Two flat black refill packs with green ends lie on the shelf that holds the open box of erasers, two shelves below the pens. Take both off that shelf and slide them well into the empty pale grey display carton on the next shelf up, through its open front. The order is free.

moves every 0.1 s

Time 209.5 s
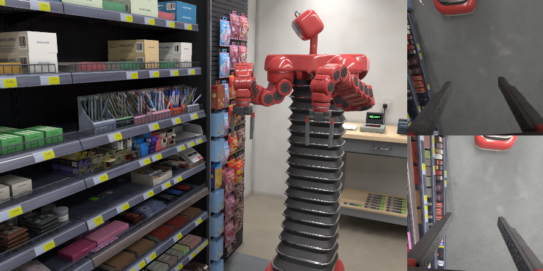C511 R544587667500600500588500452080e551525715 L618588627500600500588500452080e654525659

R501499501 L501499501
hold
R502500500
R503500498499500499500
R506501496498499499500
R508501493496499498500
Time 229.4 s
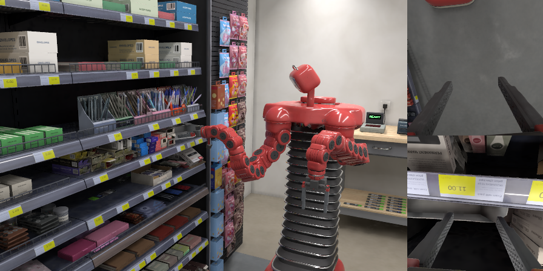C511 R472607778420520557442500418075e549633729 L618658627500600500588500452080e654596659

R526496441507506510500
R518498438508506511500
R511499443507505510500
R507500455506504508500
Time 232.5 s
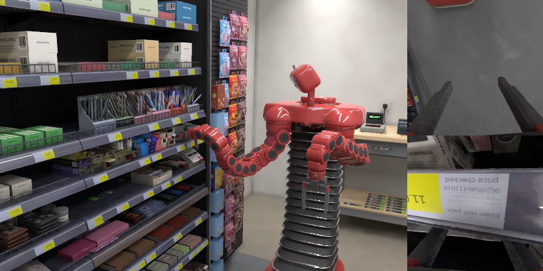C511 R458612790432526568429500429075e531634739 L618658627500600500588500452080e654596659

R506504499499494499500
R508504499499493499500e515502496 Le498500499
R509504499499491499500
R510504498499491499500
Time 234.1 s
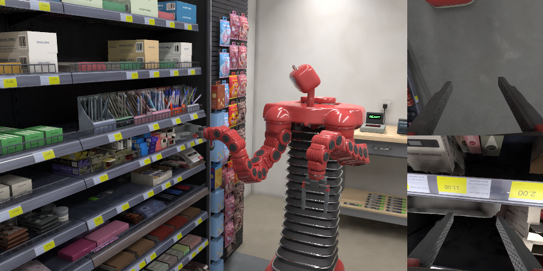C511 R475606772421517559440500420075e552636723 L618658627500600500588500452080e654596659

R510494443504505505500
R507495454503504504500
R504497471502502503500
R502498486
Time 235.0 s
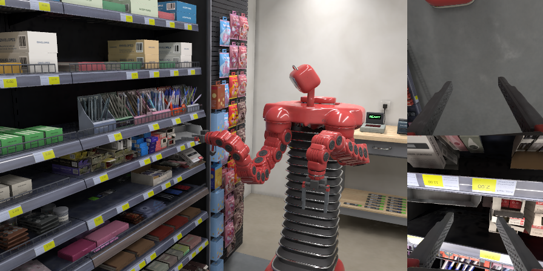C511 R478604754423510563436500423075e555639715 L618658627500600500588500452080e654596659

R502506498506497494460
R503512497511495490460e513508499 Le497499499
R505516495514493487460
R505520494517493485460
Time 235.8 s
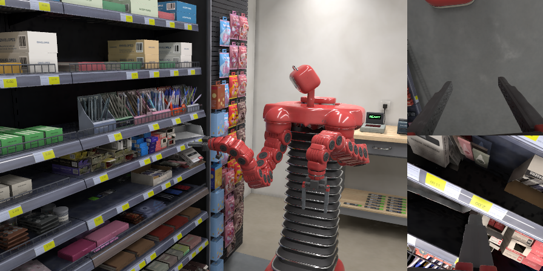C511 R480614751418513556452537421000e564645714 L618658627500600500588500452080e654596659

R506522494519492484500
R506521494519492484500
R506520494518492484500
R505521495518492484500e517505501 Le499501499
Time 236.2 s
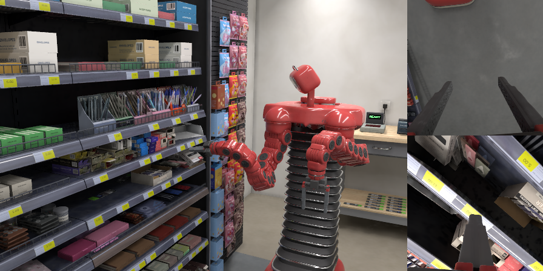C511 R482621749416517552467560427000e570648715 L618658627500600500588500452080e654596659

R503522496519492484500e516505502 Le498501499
R501522497520492485500
R498522498520491486500
R496520499520490487500
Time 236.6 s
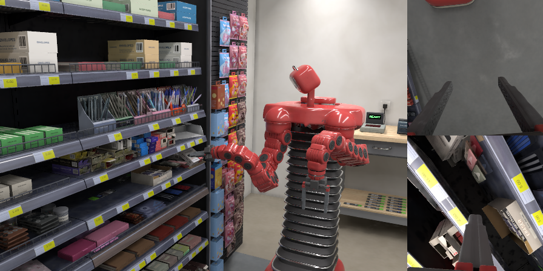C511 R482629747415521548485579440000e575650715 L618658627500600500588500452080e654597659

R494520500520490487500
R493521500520489487500
R493522500520489487500
R492521500520489488500
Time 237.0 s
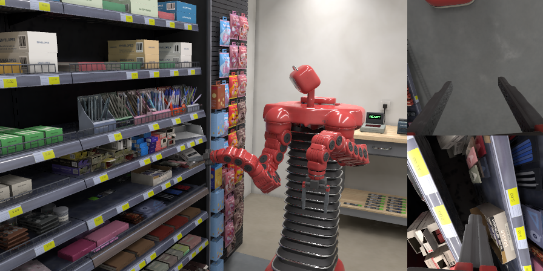C511 R480635747413523543503591458000e577652718 L618658627500600500588500452080e654597659

R493520500520489488500
R493521500520489488500e501508508 Le498500499
R492522501520489488500e500507508
R489521502520489488500e496508510
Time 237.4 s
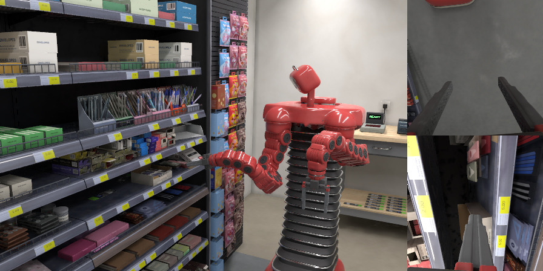C511 R478642747411526538519596480000e578654720 L618658627500600500588500452080e654597659

R484521504520490489500e488509510
R473518509516492491500e475509513
R461515514511494493500
R453510517
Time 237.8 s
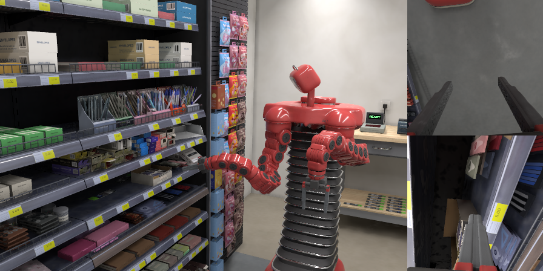C511 R470648749411528535530595500000e573656724 L618658627500600500588500452080e654596659

R450506519
R449504520
R450503518500499500500
R454502512
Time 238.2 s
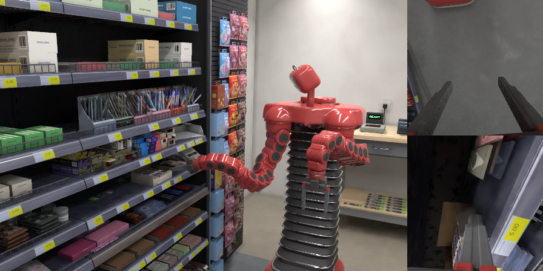C511 R454650754411529535532595503000e557657731 L618658627500600500588500452080e654596659

R460502502
R469501490
R476500480
R481499474
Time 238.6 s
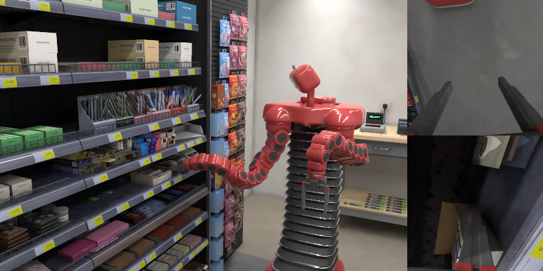C511 R443651753411529535532595503000e546656735 L618658627500600500588500452080e654596659

R483499470
R484499470
R484499470
R485499470
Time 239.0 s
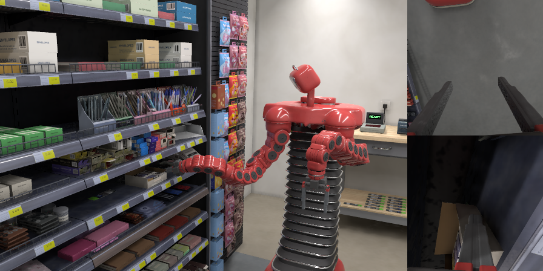C511 R437651744411529535532595503000e540654734 L618658627500600500588500452080e654596659

R485499469
R485499469
R485499470
R485498470e481476493
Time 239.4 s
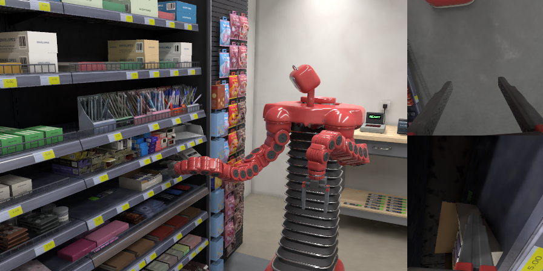C511 R432651734411529534532595503000e535649732 L618658627500600500588500452080e654596659

R485499474499499500500e481475495
R484499489498497501500
R483499507495494502500
R482499524493491504500
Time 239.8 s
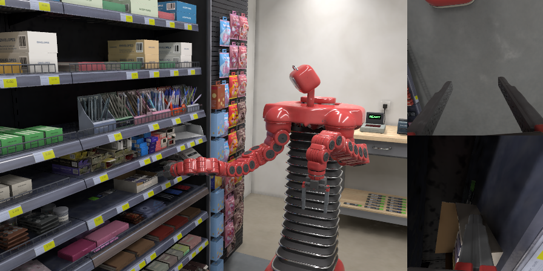C511 R427652728410529532532595502000e530644732 L618658627500600500588500452080e654596659

R481499534492490505500
R478498537493491505500
R475497533494492505500
R470497526496495504500
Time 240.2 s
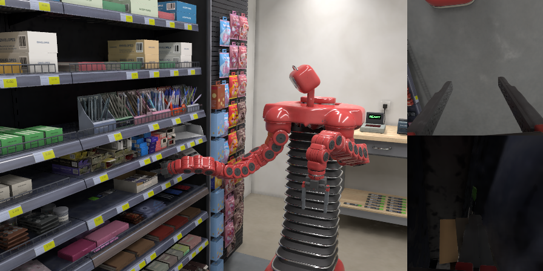C511 R420652738406528521528596497000e528649743 L618658627500600500588500452080e654596659

R467497520497496504500
R465498515
R464499513500499502500
R463499512
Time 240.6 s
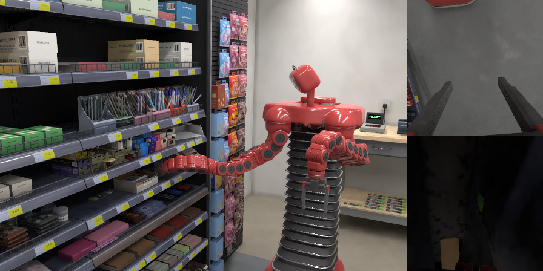C511 R409652744405525517524597496000e520646750 L618658627500600500588500452080e654596659

R464499512500500501500
R469499511500500501500
R477498509
R487497506
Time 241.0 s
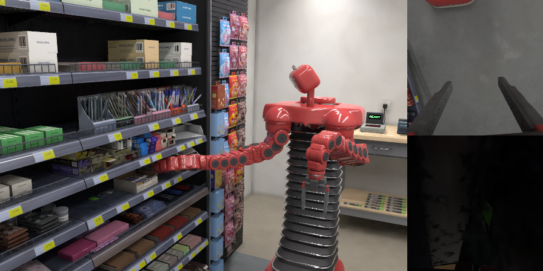C511 R398652747404523518523597497000e511638752 L618658627500600500588500452080e654596659

R495498503
hold
R501497502499500500500
hold
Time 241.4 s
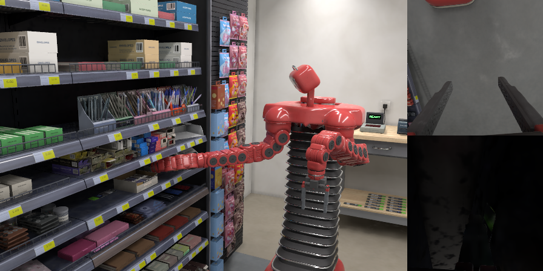C511 R397652748404523518523597496000e510634752 L618658627500600500588500452080e654596659

hold
R503499501500500499500
R504501501500500498500e499494503
R505504501500500496500e499492503
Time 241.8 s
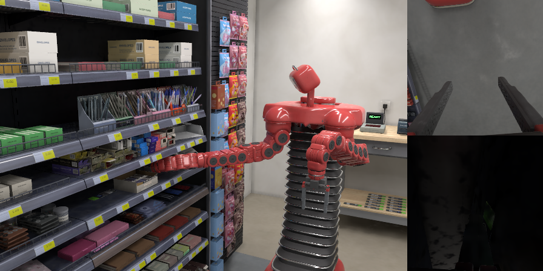C511 R397652747405524517524597496000e510634752 L618658627500600500588500452080e654596659

R506506503500500495500e498493505
R506507501500500495500e499492502
R505506501500500496500e499493501
R504503500e499494500
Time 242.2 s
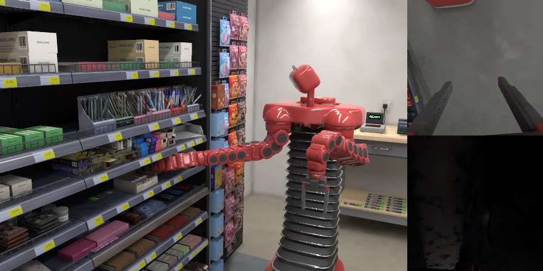C511 R398654748406528518528596496000e509632753 L618658627500600500588500452080e654596659

Re499498499
hold
hold
hold
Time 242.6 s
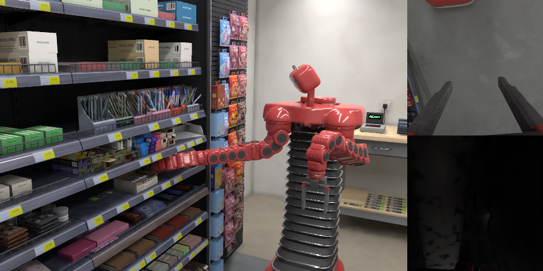C511 R398654748406529518528596496000e510631754 L618658627500600500588500452080e654596659

hold
R504502505501501498500
R507502510502502498500
R512502518503504498500
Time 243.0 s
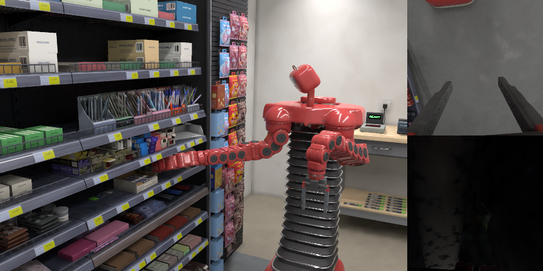C511 R399654749406529519529596497000e510632754 L618658627500600500588500452080e654596659

R515502526504506497500
R517502530505508497500
R518502531505509497500
R518500530505509497500
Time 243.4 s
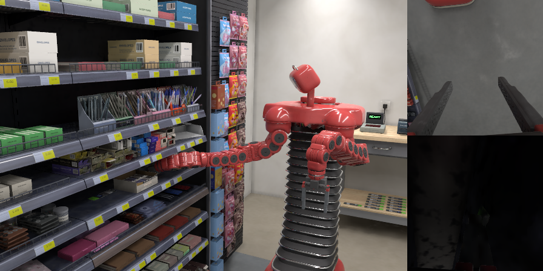C511 R404655757408530527531595499000e512636757 L618658627500600500588500452080e654596659

R519500529505508497500
R519500531505508497500
R519500530504507497500
R519500531504507498500
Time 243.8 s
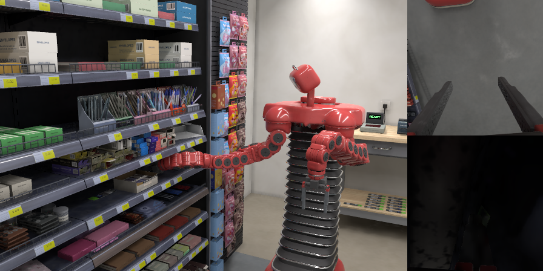C511 R409655765412531535534594501000e516640759 L618658627500600500588500452080e654596659

R519500529504506498500
R521500525504505498500
R524500520503504498500
R528500510
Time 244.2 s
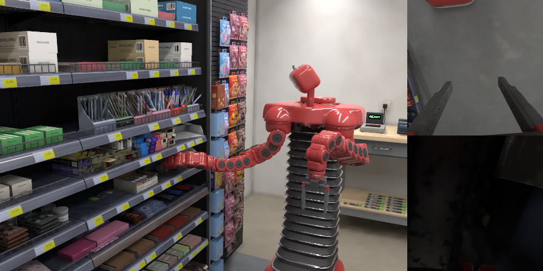C511 R416655772414531540535594503000e520645760 L618658627500600500588500452080e654596659

R530500502501501498500
R530500495500500498500
R530500492499499498500
R530500489
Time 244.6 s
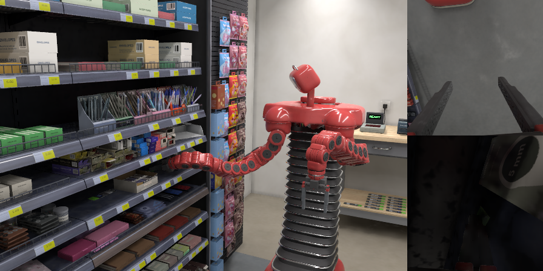C511 R424655771414532539536593504000e528649755 L618658627500600500588500452080e654596659

R530500489499499499500e526512475
R530500488499498499500e525511474
R529500488499498499500e526511475
R525501490e523508480
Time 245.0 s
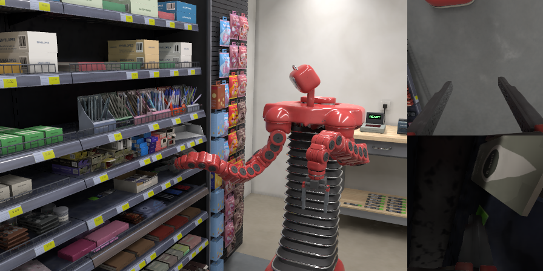C511 R432655767413533537537593503000e536652748 L618658627500600500588500452080e654596659

R521500493e516506483
R514496495500500499500e507502488
R508491497e501499492
R504488500
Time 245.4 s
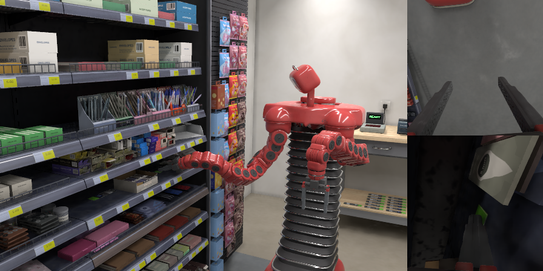C511 R437654765413534536538593503000e541653744 L618658627500600500588500452080e654596659

R501487501
hold
hold
hold
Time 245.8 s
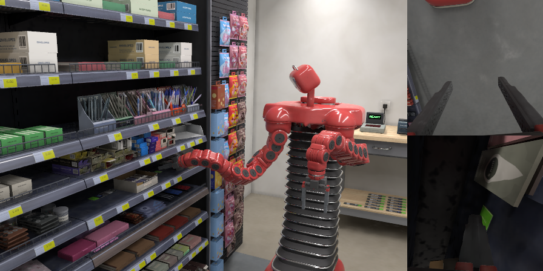C511 R437651765413534536538592503000e540652744 L618658627500600500588500452080e654596659

hold
R501498500
hold
R500498501
R495498502
R489498504500500501500
R480497507501501502500
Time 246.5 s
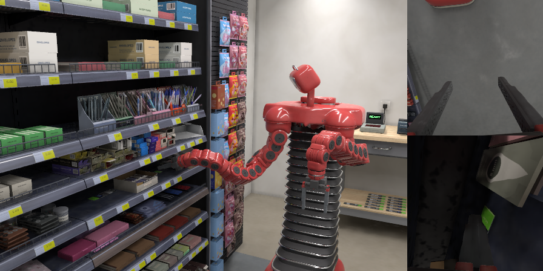C511 R436651765413534536538593503000e538652744 L618658627500600500588500452080e654596659

R473498510501501503500
R469499511
R470501512
R475504510
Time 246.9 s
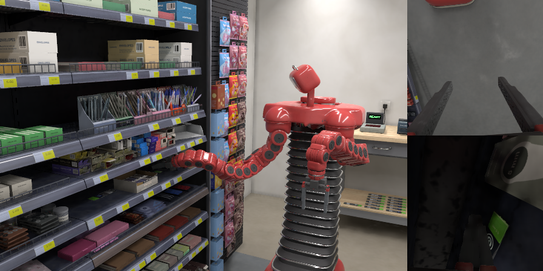C511 R428651768413532538536593504000e530651750 L618658627500600500588500452080e654596659

R481507508499500500500
R490510504499500498500
R498509501
R506506498
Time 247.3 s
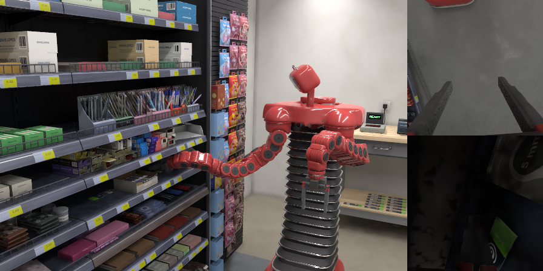C511 R422654770413533538536593503000e526650754 L618658627500600500588500452080e654596659

R513503495499499499500
R519500492
R524498491499499499500
R527500489500498499500
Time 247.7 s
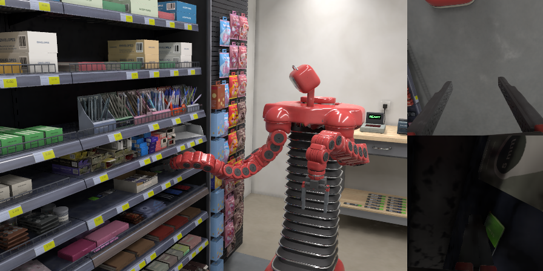C511 R426655768413534537537593503000e530652751 L618658627500600500588500452080e654596659

R529499490500498499500
R529499489500498499500
R529500487500498499500
R528500486
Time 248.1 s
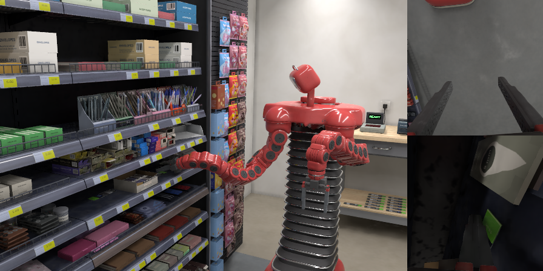C511 R435654764413534534538593503000e539654745 L618658627500600500588500452080e654596659

R527501484500498498500
R527501483499498498500
R526501481499498498500
R525502480500498498500
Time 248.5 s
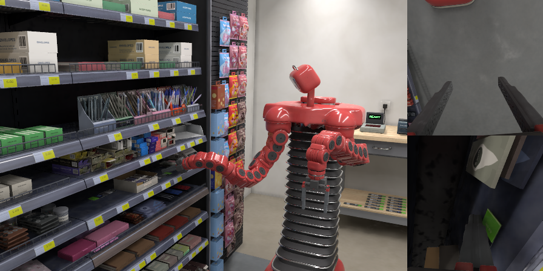C511 R443654759412535532539592504000e546655739 L618658627500600500588500452080e654596659

R524501478500498498500
R523500479500498498500
R521497481499498498500
R520491488496500499500
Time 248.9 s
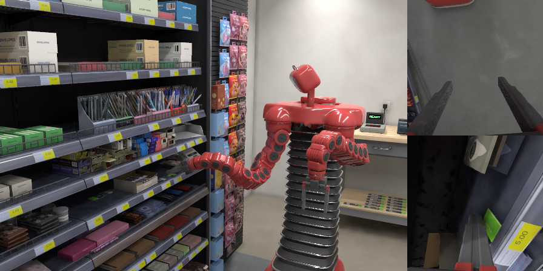C511 R450654753412537530540592505000e553654733 L618658627500600500588500452080e654596659

R517485495493502500500e508494490 Le499499499
R515483500487504502500e504493492 Le498499499
R513487499482506503500e503494494
R511491496478507504500
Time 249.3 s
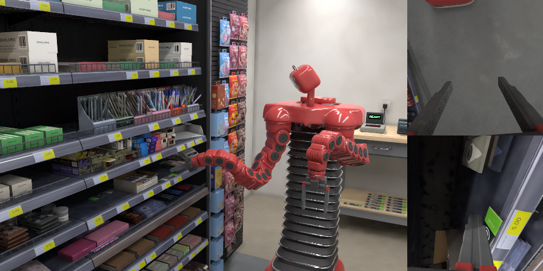C511 R455650751412539528539592493000e556652731 L618658627500600500588500452080e654596659

R510493497477509504500
R510493497476509504500
R510494496476509504500
R510496496476509504500
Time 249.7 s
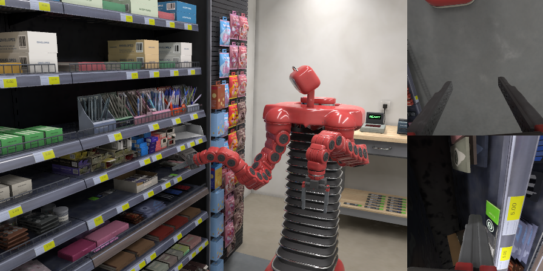C511 R458648750413542526532589466000e557650729 L618658627500600500588500452080e654597659

R510496496476508504500
R510495496476508504500
R510494496476508505500
R510494496476509504500
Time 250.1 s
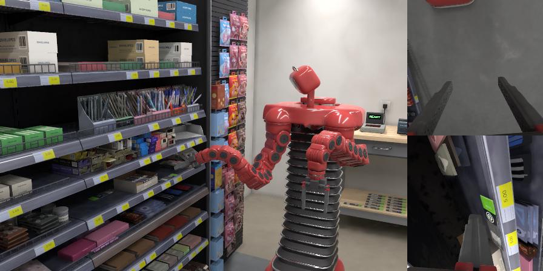C511 R461647749413544522524578442000e559648728 L618658627500600500588500452080e654597659

R510494496476509504500e508493496
R510495497476509504500e508493496
R510495496477509504500e509493496
R510495496477508504500
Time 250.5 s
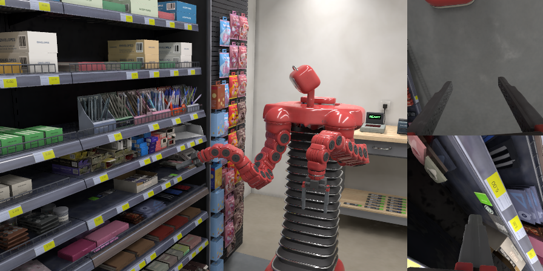C511 R464646747413545519514561422000e562646727 L618658627500600500588500452080e654596659

R510494496476508504500
R510495496476509504500
R510494496476509504500
R510494496476509504500
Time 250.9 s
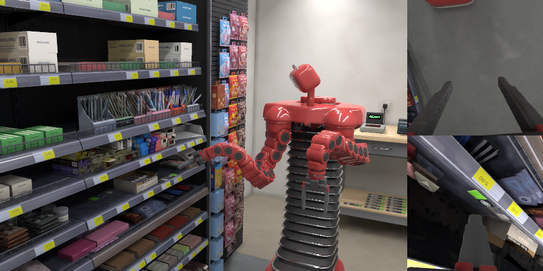C511 R467644746412545516504540408000e564644726 L618658627500600500588500452080e654596659

R510494496476508505500e505502497 Le498500499
R510494496476508505500e505503497 Le498500499
R509494496477508504500
R508494497480508504500
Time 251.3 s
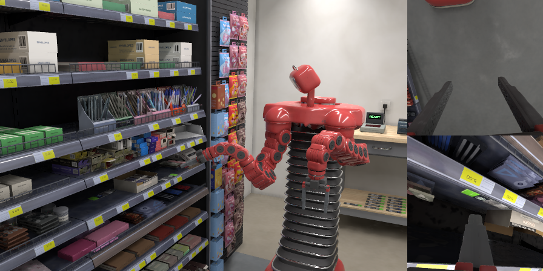C511 R470643744411544512494515401000e567644725 L618658627500600500588500452080e654596659

R506495498484506503500
R504497499490504502500
hold
hold
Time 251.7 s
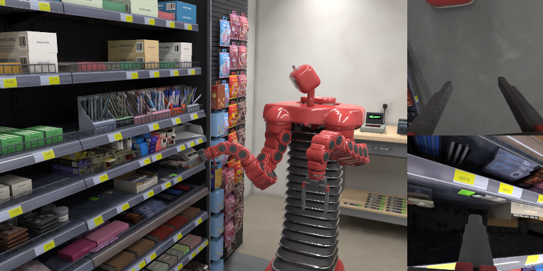C511 R471642743411544510489501401000e568644724 L618658627500600500588500452080e654596659

R501499501
hold
hold
R496502494499502500500
R491506486499505499500
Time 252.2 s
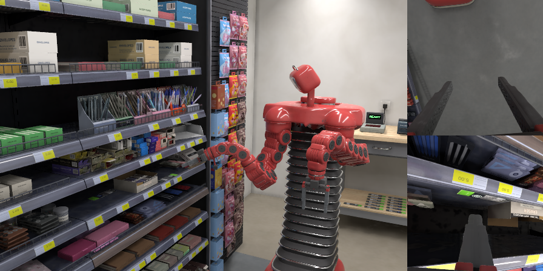C511 R471642743411544511487500401000e568644724 L618658627500600500588500452080e654596659

R483511474499509499500
R477516465499512498500
R473519459500514498500
R471520458499515498500
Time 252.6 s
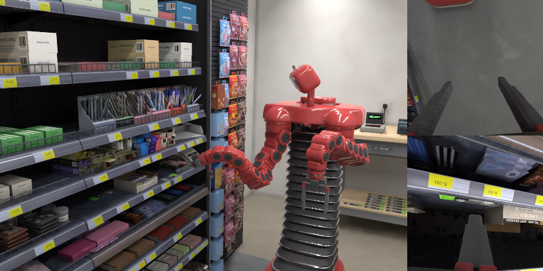C511 R464647731414546523475500403000e561648722 L618658627500600500588500452080e654596659

R470521463499514499500
R470520472499513499500
R472517484499509499500
R476514496499506499500
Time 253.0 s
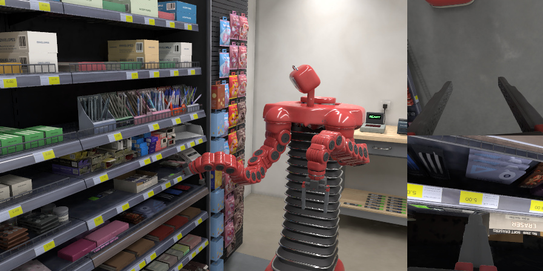C511 R454654722418546534461500408000e549647719 L618658627500600500588500452080e654596659

R478508503
R480505507499502500500
R479501509499502500500
R479499510499502500500
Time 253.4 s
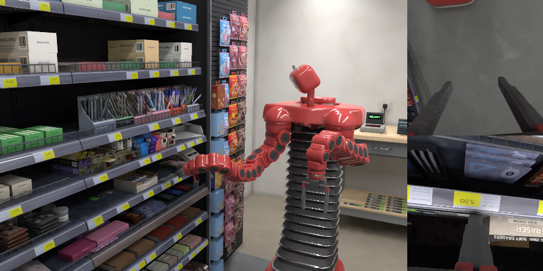C511 R448656724420547537459500409000e542645721 L618658627500600500588500452080e654596659

R477499512499503500500
R476499515500504500500
R475500519500505500500
R476500522500505500500
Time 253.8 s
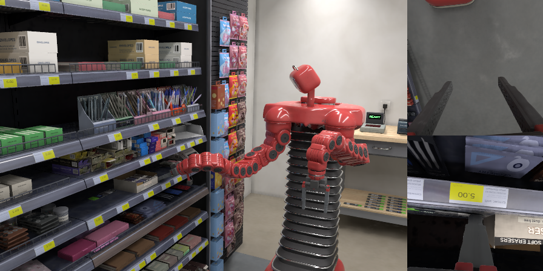C511 R441655728421547540455500411000e535642724 L618658627500600500588500452080e654596659

R477500525499505500500
R479500527499505500500
R482500528499505500500
R483500530499505500500
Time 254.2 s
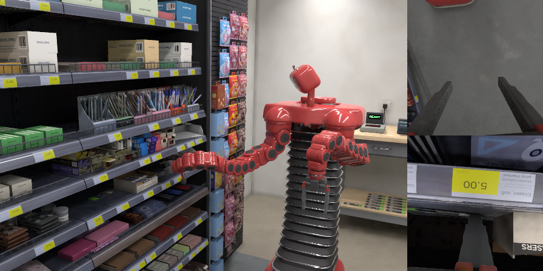C511 R434655737424547545449500414000e528638728 L618658627500600500588500452080e654596659

R486500531500505500500
R490500531500505500500
R494499532500506500500
R496499531500505500500
